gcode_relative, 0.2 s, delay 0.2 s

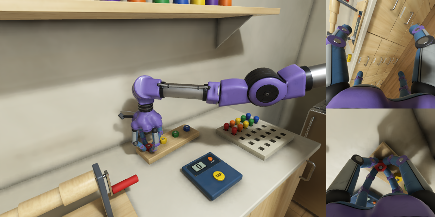R 777 -439 50, 2 0 -100, -80 -60 -1, 27, tips 0 -22 178, 22 0 178, 0 25 178, -25 1 178. L 694 356 39, 34 -78 -52, -94 -26 -22, 195, tips 0 110 179, 110 0 179, 0 -110 179, -110 0 179. Camera 685 167 519, 3 -90 -43, -100 -1 -4

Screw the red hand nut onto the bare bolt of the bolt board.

T1 G91 G1 X0.2 Y0.5 Z3.7 A0.0 B0.0 C0.0 S34.0
T1 M100 (thumb) 0.0 -4.5 1.5
T1 M100 (index) 5.7 0.3 0.6
T1 M100 (middle) -0.3 5.3 0.4
T1 M100 (ring) -5.8 -0.2 0.6
T2 G91 G1 X0.0 Y0.1 Z0.0
